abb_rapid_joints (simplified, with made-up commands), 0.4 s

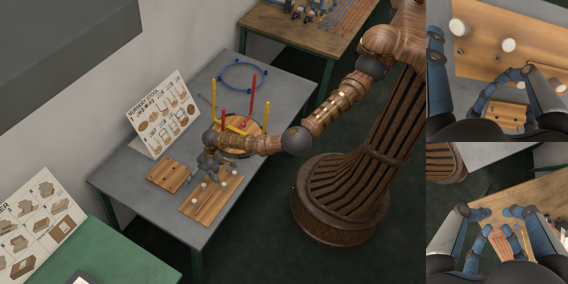R joints 83 86 -83 117 90 -98 98, 539 -485 389, 0 0 -100, 43 -90 0, 40, tips 0 -30 179, 30 0 179, 0 30 179, -29 0 178. L joints 80 77 -115 78 81 -63 -29, 564 681 43, 0 0 -100, -85 52 0, 7, tips 0 13 163, 134 0 167, -1 -14 163, -134 0 167. Torso joints 378. Base. Camera -42 1617 1579, 35 -55 -75, -84 -54 1
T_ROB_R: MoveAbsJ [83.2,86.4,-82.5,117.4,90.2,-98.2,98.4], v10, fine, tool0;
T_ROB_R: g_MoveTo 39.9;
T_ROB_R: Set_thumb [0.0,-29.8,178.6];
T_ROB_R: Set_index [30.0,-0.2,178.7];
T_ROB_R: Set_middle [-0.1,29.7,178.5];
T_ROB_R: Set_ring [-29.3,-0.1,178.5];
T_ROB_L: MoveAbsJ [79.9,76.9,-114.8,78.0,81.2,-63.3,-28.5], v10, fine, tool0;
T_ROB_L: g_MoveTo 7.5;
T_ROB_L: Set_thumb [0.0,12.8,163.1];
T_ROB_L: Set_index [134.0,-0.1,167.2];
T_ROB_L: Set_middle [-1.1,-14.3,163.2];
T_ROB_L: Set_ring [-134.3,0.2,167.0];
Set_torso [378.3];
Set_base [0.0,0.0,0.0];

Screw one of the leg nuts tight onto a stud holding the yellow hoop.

T_ROB_R: MoveAbsJ [83.2,86.4,-82.4,117.3,90.3,-98.3,98.4], v10, fine, tool0;
T_ROB_R: g_MoveTo 40.0;
T_ROB_R: Set_index [30.1,-0.2,178.7];
T_ROB_R: Set_middle [-0.1,29.8,178.5];
T_ROB_R: Set_ring [-29.4,-0.1,178.4];
T_ROB_L: MoveAbsJ [78.9,84.0,-111.7,85.2,85.5,-68.0,-36.4], v300, fine, tool0;
T_ROB_L: g_MoveTo 0.0;
T_ROB_L: Set_thumb [0.0,8.4,160.0];
T_ROB_L: Set_index [122.5,-0.2,173.7];
T_ROB_L: Set_middle [-0.2,-8.5,159.1];
T_ROB_L: Set_ring [-123.0,0.2,173.3];
Set_torso [377.4];
Set_base [0.0,0.2,0.0];
